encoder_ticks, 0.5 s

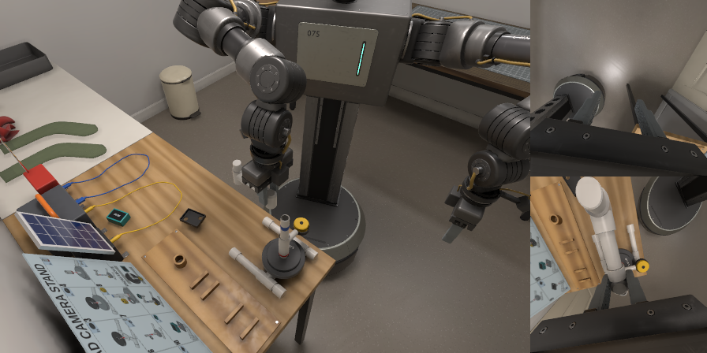R joints 116 1 -116 76 -71 32 100, 576 -57 1026, -1 0 -100, -90 43 1, 27. L joints 117 49 -127 112 -69 11 41, 480 374 944, 0 0 -100, 95 -31 0, 60. Torso joints 712. Base. Camera 1012 90 1587, -64 -23 -73, -31 95 -2
3365,2060,723,2916,1237,2407,3180,27,3382,2603,606,3319,1260,2169,2516,60,712,0,0,2048

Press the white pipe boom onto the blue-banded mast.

3356,1952,678,2749,1228,2476,3107,1,3382,2603,606,3319,1260,2169,2517,60,712,0,0,2048
